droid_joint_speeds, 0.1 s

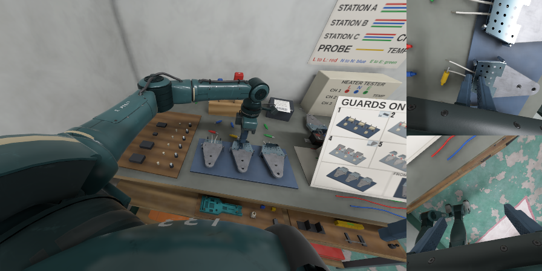R joints 68 77 -60 127 91 -99 48, 346 -319 110, 0 0 -100, 0 -100 0, 110. L joints 87 22 -91 75 89 -88 -18, 535 95 56, -3 -1 -100, -94 -33 3, 12. Torso joints 368. Base. Head 29 43. Camera 102 41 451, 64 36 -68, 49 -87 0

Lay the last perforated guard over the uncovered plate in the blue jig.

[0.07, -0.01, 0.05, -0.01, 0.08, -0.09, 0.01, 0.00, 0.32, 0.40, -0.23, 0.43, 0.30, 0.04, 0.03, 0.89, -0.034, 0.000, 0.000, 0.00, 0.00, 0.00]
